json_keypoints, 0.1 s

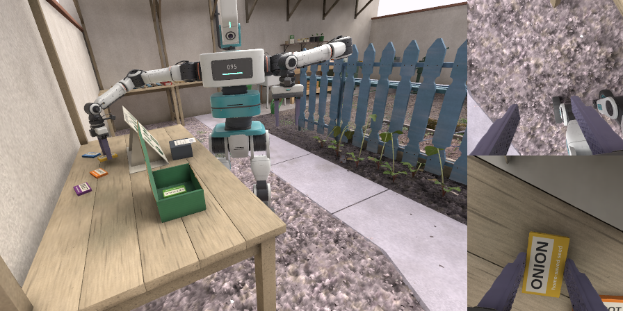R 245 -711 43, 1 0 -100, 70 71 0, 55. L 338 241 192, 0 0 -100, 0 -100 0, 76. Base. Camera 1395 64 510, -91 -7 -40, -4 100 -8
{"right": {"points": [244.7, -710.9, 163.0, 219.0, -737.8, 42.9, 271.7, -684.5, 43.1]}, "left": {"points": [337.9, 241.0, 311.9, 338.0, 192.9, 191.9, 338.1, 288.8, 191.8]}, "base": [0.0, 0.0, 0.000]}

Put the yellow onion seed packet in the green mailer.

{"right": {"points": [278.6, -698.9, 198.0, 256.8, -727.7, 78.1, 299.5, -670.3, 77.9]}, "left": {"points": [338.0, 241.2, 311.8, 338.1, 193.1, 191.8, 338.2, 289.0, 191.7]}, "base": [0.1, 0.1, 0.000]}
